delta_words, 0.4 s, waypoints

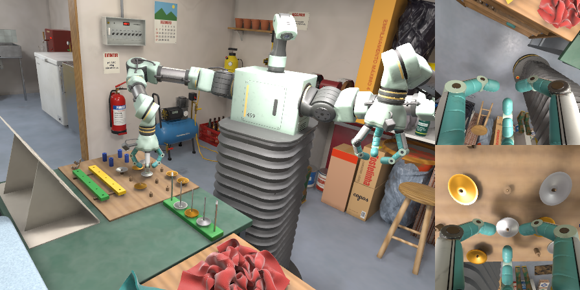R -234 552 1103, 0 100 0, -22 0 97, 42, tips 0 -29 133, 25 15 133, -25 14 133. L 423 291 727, 0 100 0, -99 0 -11, 31, tips 0 23 132, 20 -12 133, -20 -12 133. Base. Camera 1410, 3 36 93, 100 -8 0

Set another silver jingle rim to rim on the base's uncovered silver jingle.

R left 1 down 26 tipaway 0 close 18t500503499i497498499m503498499 L right 0 open 1t500500500i500500500m500500500 B500500500
